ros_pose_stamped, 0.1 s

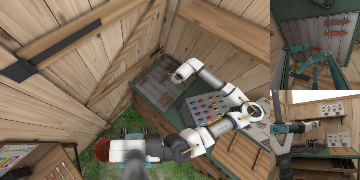R 506 -325 184, 29 -9 -95, -14 98 -14, 52, tips 0 -27 199, -38 -22 122, -23 14 199. Base. Camera 51 -12 1034, 41 0 -91, -1 -100 -1
pose: {position: {x: 0.5063, y: -0.3254, z: 0.1838}, orientation: {x: -0.079, y: 0.985, z: -0.058, w: 0.143}}
gripper: {position: 0.0522}
thumb: {thumb_x: 0.0000, thumb_y: -0.0268, thumb_z: 0.1994}
index: {index_x: -0.0378, index_y: -0.0223, index_z: 0.1218}
middle: {middle_x: -0.0231, middle_y: 0.0135, middle_z: 0.1993}
base: {forward: 0.0000, left: 0.0000, turn_left: 0.000}

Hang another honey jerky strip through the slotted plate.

pose: {position: {x: 0.5418, y: -0.2697, z: 0.1603}, orientation: {x: -0.028, y: 0.988, z: -0.065, w: 0.135}}
thumb: {thumb_x: 0.0000, thumb_y: -0.0270, thumb_z: 0.1994}
index: {index_x: -0.0376, index_y: -0.0223, index_z: 0.1216}
middle: {middle_x: -0.0232, middle_y: 0.0136, middle_z: 0.1992}
base: {forward: 0.0000, left: 0.0001, turn_left: 0.000}
